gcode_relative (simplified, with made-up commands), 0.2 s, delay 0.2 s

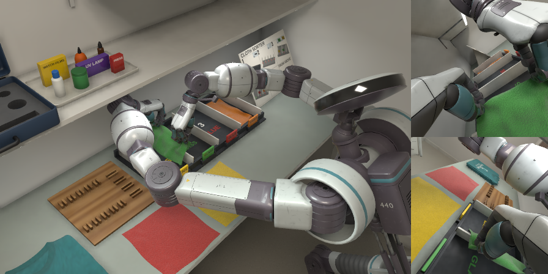R 761 109 107, 0 -12 -99, -3 99 -12, 0, tips 14 51 152, 26 61 154, 5 64 156. L 932 109 105, 6 -30 -95, -3 95 -30, 0, tips 22 -51 153, 31 -66 155, 6 -61 154. Base. Camera -143 965 1131, 53 -57 -63, -72 -69 2

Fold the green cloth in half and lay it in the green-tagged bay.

T1 G91 G1 X0.2 Y-9.1 Z-7.6 A-1.6 B0.1 C0.0 S0.0
T2 G91 G1 X0.0 Y-10.2 Z-7.1 A-0.6 B0.1 C-0.1 S0.0
